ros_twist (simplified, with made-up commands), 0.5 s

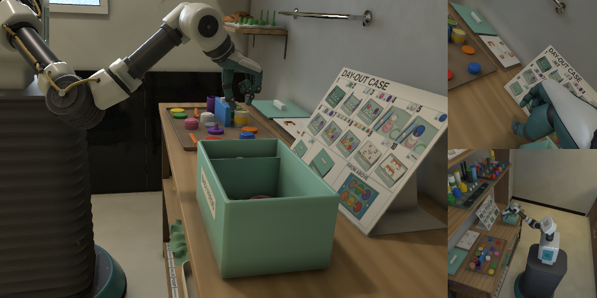R 571 -403 973, 11 5 -99, 94 33 12, 17, tips 15 24 124, 15 69 125, 7 44 74, -10 40 66, -21 39 60. Base. Camera 289 -1290 1186, 25 91 -34, 97 -25 4

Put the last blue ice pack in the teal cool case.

twist: {linear: {x: 0.055, y: 0.210, z: -0.040}, angular: {x: -0.18, y: -0.22, z: 0.63}}
gripper: {position: 0.019}
thumb: {thumb_x: 0.000, thumb_y: -0.002, thumb_z: 0.000}
index: {index_x: 0.000, index_y: 0.000, index_z: 0.000}
middle: {middle_x: 0.000, middle_y: 0.000, middle_z: 0.000}
ring: {ring_x: 0.000, ring_y: 0.000, ring_z: 0.000}
little: {little_x: 0.000, little_y: 0.000, little_z: 0.000}
cmd_vel: {linear: {x: 0.000, y: 0.000}, angular: {z: 0.000}}
